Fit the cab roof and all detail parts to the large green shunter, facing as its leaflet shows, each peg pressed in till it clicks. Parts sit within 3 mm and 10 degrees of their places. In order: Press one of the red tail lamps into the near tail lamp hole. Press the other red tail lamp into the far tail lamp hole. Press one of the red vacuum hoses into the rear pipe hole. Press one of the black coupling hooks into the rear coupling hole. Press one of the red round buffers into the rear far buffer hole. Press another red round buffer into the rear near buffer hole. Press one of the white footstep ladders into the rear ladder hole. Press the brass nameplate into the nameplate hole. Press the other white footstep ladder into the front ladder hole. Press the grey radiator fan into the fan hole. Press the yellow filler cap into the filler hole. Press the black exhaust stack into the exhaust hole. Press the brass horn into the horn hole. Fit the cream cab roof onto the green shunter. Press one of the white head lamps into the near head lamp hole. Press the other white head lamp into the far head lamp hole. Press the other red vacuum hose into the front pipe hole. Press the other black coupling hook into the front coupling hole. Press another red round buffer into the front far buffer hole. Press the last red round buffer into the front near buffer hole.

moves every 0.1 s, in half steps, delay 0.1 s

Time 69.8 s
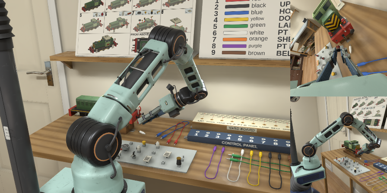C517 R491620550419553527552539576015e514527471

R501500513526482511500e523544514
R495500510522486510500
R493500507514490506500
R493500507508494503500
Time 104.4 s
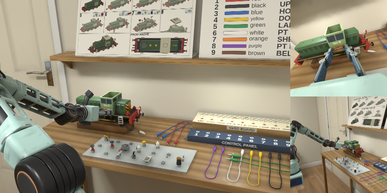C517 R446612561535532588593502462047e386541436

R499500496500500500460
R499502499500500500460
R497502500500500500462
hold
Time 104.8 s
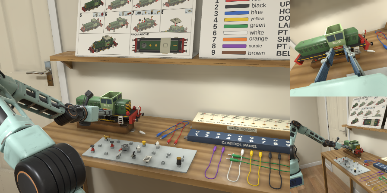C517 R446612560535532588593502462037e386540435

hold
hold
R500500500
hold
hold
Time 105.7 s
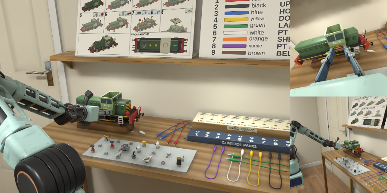C517 R446612560535532588592502462037e386541435

R504502510
R506502516
R507502520
R507502523
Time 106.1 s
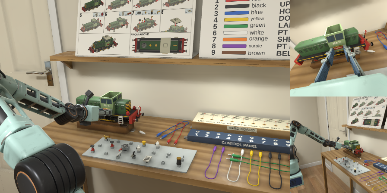C517 R446612560535532588592502462037e387541436

hold
R506504519
R501506507
R497506497
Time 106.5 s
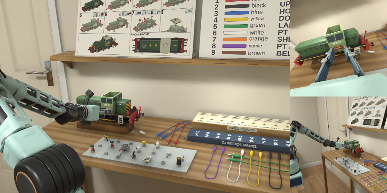C517 R446612561535532588592503462037e387541436

R497504494
R496502496
hold
hold
hold
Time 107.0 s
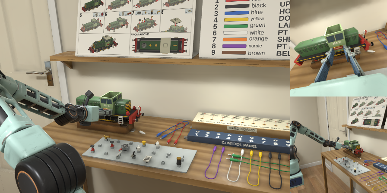C517 R446612560535531588592503462037e386541436

R497502497
hold
hold
R497502497500500500510
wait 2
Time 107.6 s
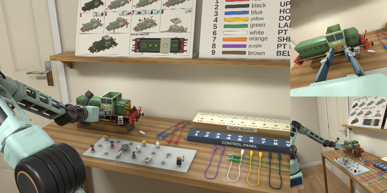C517 R446613560535531588592502462043e386541436

R501498499
R499498493
R494498484
R496500471494500503500
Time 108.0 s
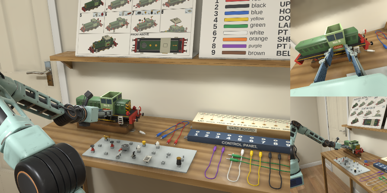C517 R445613559535532588592503462047e386541435

R505500458486500505500
R525502445478500509500
R544504433474498510500
R560502427471498513488
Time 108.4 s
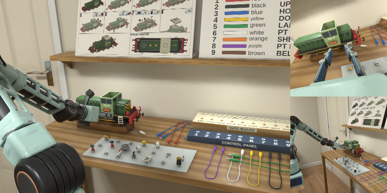C517 R448613549533543584592502462047e391530431

R570502426468500513500
R576504429470500511500
R578504432471500513500
R576502434473500511500
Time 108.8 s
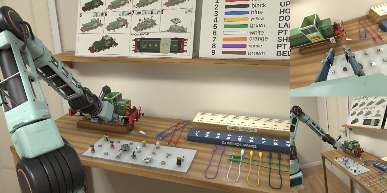C517 R463614533528563573593502462035e414510427

R570502440474500510500
R565502444477500510500
R559500449478500509500
R550500457483500508500
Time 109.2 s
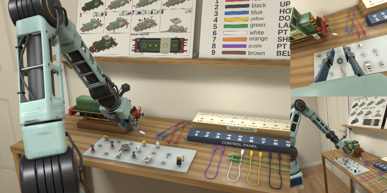C517 R478614520523576561592502462035e438499421

R537500469487500506500
R525500480490500504500
R510500491
R503500497
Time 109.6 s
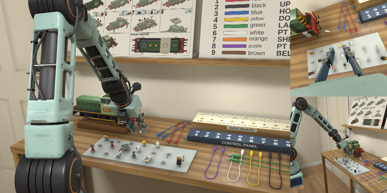C517 R485614514521582553592501462035e451497416

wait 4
B501501500
B501504500
B500509500
B500514500
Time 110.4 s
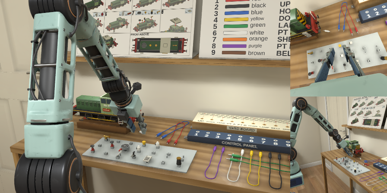C517 R485614515521582553592501462035e451497416

B500518500
B500522500
B500526499
B501529499
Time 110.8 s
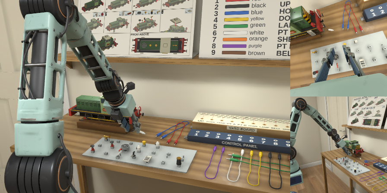C517 R477614518521582553592502462035e441497420

B501531500
B500534500
B500535499
B500537499
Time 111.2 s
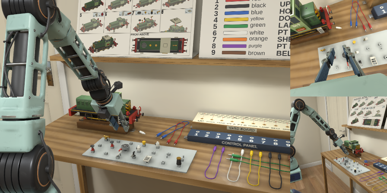C517 R464614523521582553592501462035e428497426

B501537500
B501538500
B500537499
B500536499
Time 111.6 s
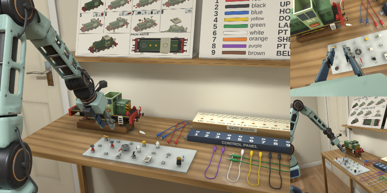C517 R451614529521582553592501462035e417497431

B500534500
B501533500
B500530500
B500527499
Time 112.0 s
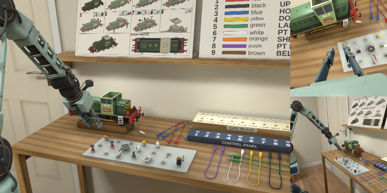C517 R437614534521582553592501461035e403497436

B500523499
B501520500
B500516500
B500511500
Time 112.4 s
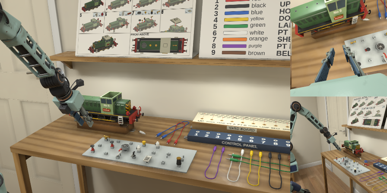C517 R427614539521582553592501461035e392497441

B500507500
hold
hold
hold
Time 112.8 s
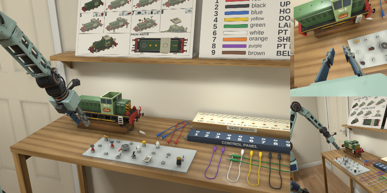C517 R424614540521582553592501461035e390497442

hold
hold
hold
R519502488494500503500
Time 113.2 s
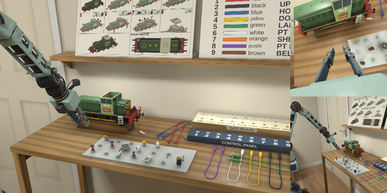C517 R425614540521582553592501461035e390497442

R542504475486500505500
R564502463481500509500
R573504455475500512500
R584506450473500512500
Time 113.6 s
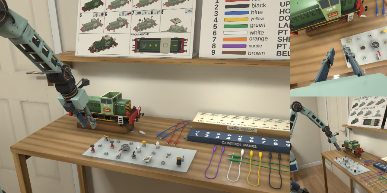C517 R435614534517588544592501461035e398497440

R592508446470498511500
R595506443468498513500
R593506442468500513500
R595508443468500513500
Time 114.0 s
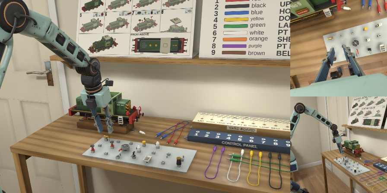C517 R457616520507598520592501462035e413502442

R595508443468500513500
R596510442467500511500
R592510443467500511500
R592514443465500513500
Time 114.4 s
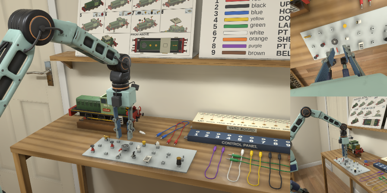C517 R475617509499600499592501462035e423509448

R587518447468500513500
R570522458471500510500
R548524470476500509500
R528522480481500506500
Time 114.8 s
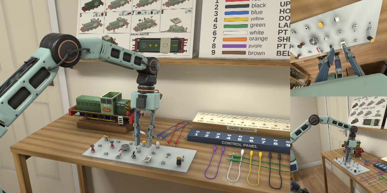C517 R492621499489597476592501462035e438527456

R516518488487500504500
R504510496
hold
hold
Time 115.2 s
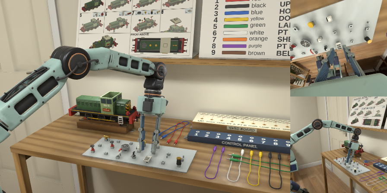C517 R495624497486594469592501462035e443536460

hold
R504518502499500499500
R506534503
R504534502
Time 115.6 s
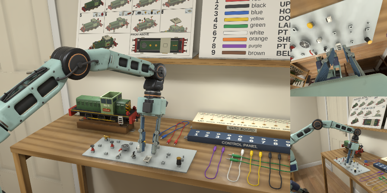C517 R495628497487594468592500462035e443538461

R501522501
R500510500
hold
hold
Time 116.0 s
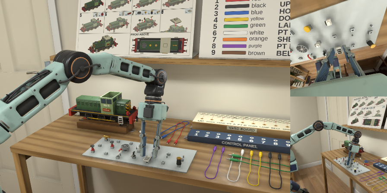C517 R495631497487594468592500462035e444540462

R500500500500500500465
hold
hold
hold
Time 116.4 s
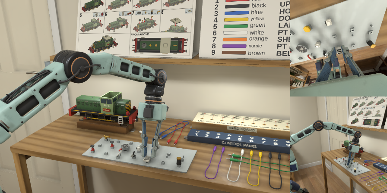C517 R495631497487594468592500462021e444540462

hold
hold
hold
R500494500
R500488500
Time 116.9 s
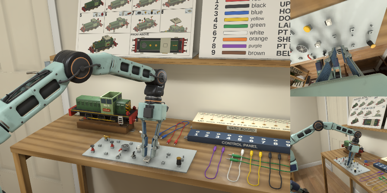C517 R495631497487594468592500462021e444540462

R500480500
R500478500
R500484500
hold
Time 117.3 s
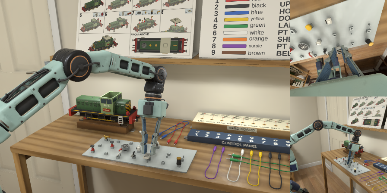C517 R495626497487594469592500462021e443538461

hold
hold
hold
R501500499
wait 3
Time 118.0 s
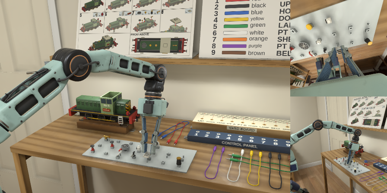C517 R496626497487594468592500462021e443538461

R490488509509500495500
R475476520517500492500
R456468532526500490500
R443472544532500490500
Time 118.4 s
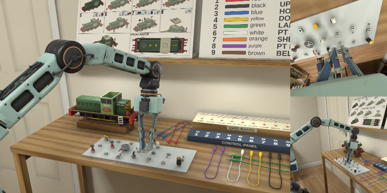C517 R491622501492598479592500462021e437527457

R431476552535500487500
R427482556535500487500
R424486559533500489500
R421488562533500489500
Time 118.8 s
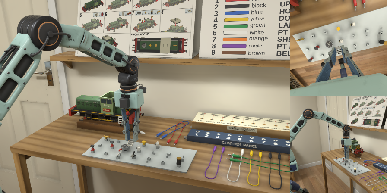C517 R477619511500600501592500462021e428514450

R418490561535500487500
R419492560535500487500
R419494563535500487500
R419496563535500487500
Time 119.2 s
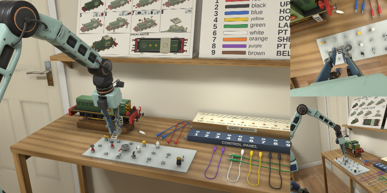C517 R460617525510596527592501462021e416504444

R418498561533500489500
R418500561535500487500
R422500560533500486500
R422502560532500487500
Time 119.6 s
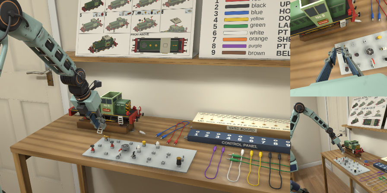C517 R442617538519585550592502462021e405500442

R422500560533500489500
R424500559533500489500
R427500559533500486500
R428500561533502486500
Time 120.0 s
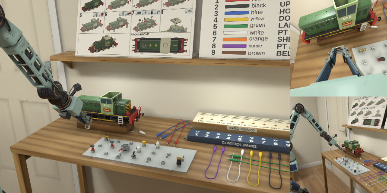C517 R425617551526568569593503462021e390501450

R432500562535502485500
R436498561535500485500
R451500553529500487500
R465500545524500491500
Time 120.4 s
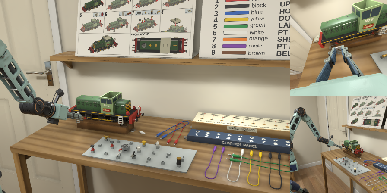C517 R411617564532546582593503462021e375509461

R477500534519498494500
R489500524513498496500
R495500513506500497500
hold
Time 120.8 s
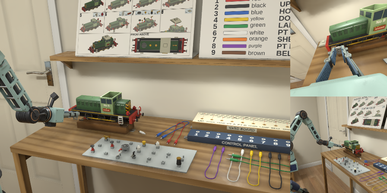C517 R407617571534534587593503462021e369517469

hold
hold
R504504507
R508504515503498500500
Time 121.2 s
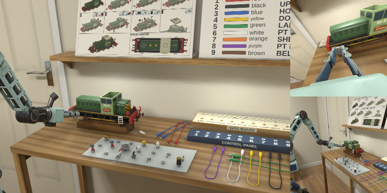C517 R407617571535534587593503462021e369517469

R506504516
R505500512
R507498513
R508500515
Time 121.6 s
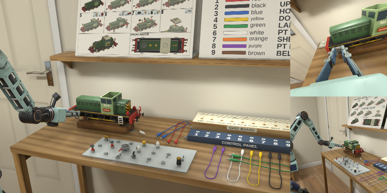C517 R408617574534533588593503463021e370518471

R504502510
hold
hold
R504500510
R506500516
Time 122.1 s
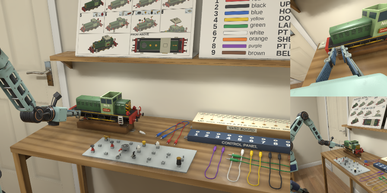C517 R409617575534533588593503463021e371519472

R509500519
R508502520
R509502522
R509502519
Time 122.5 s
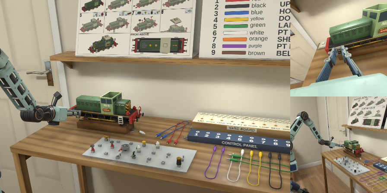C517 R409617576534534588593503463021e371519472

R505502512
R501502501
R499502499
R500502497
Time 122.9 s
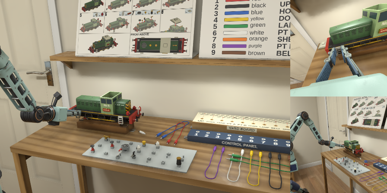C517 R409617576534533588593503463021e371519472

hold
hold
R500502497500502500510
hold
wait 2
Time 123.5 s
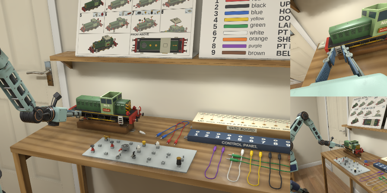C517 R409618575534533588593503462031e370519472

R497498494
R494498484
R497500470494500503500
R510500455486500505500
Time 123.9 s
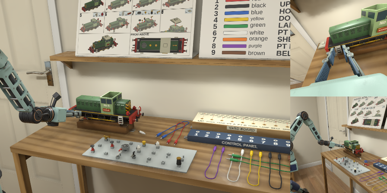C517 R408617573534533588593503463031e370518471

R534498442480500508500
R557500432474500510500
R573502428470500511518
R580502430471500510500
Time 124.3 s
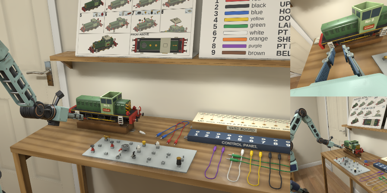C517 R417617560532550581592503462031e380507459

R582502433471500510500
R585502433471500510500
R579500438474500510500
R566500448478500509500
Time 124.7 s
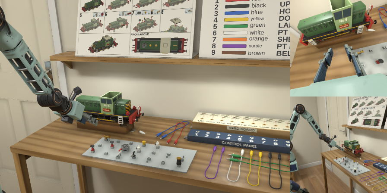C517 R432618547528565570592501462049e391501451

R560500456483500508500
R556502460484500506500
R556502460484500506500
R554500461484500506500
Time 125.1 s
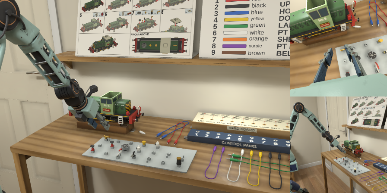C517 R446618536524576560592501462049e405499441

R560502456481500506500
R567508449478500509500
R576512444475500512500
R567516449475500512500e556524484
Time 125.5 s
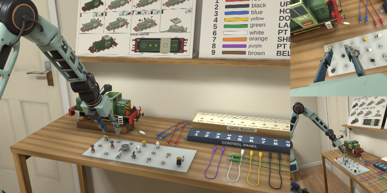C517 R459619526520585548592500462049e421501432

R550520463478500509500e537522502
R529520479483500505500e525518510
R519518485489500502500
hold
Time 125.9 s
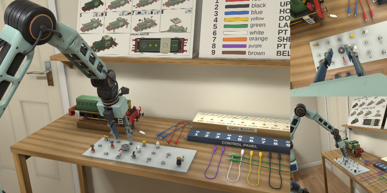C517 R471623517514594533592500462049e432507430

hold
hold
R501518501
R501534501499502501500
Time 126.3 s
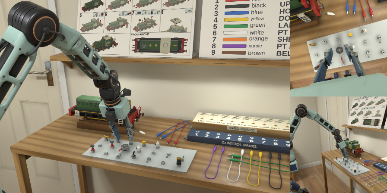C517 R471624517514594532592500462049e432507431

R501534501
R500522500500500500500
hold
R500502500
